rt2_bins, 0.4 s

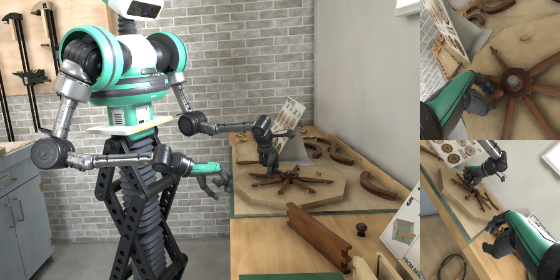R 368 -102 946, 36 20 -91, 58 71 39, 26, tips 15 26 124, 24 67 125, 6 67 125, -10 40 66, -21 39 60. L 438 211 900, -3 -16 -99, 1 -99 16, 15, tips 15 -32 124, 24 -62 125, 6 -61 125, -10 -42 59, -22 -41 54. Base. Camera 775 -974 1344, -43 87 -23, 90 43 -7

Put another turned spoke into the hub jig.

0 128 128 128 128 128 128 186 128 128 128 128 128 128 128 128 128 128 128 128 128 128 128 133 128 127 128 127 128 254 128 128 128 128 128 128 128 128 128 128 128 128 128 128 128 128 128 128
